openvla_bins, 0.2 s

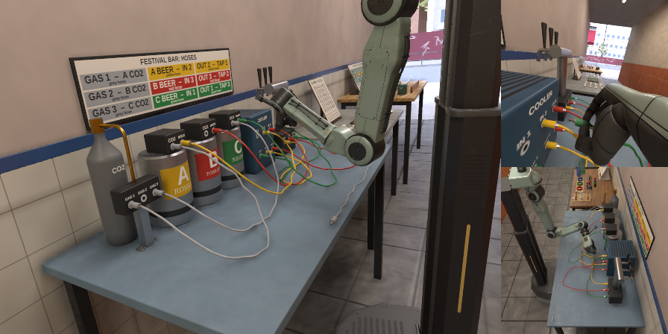R 135 -166 1494, -17 65 74, 60 -53 60, 1, tips 22 42 128, 24 69 131, 8 54 76, -14 52 68. Base. Camera 1309, -9 -95 -31

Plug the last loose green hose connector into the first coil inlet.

106 147 124 109 113 115 0 128 128 128 128 128 128 128 128 128 128 128 128 128 128 128
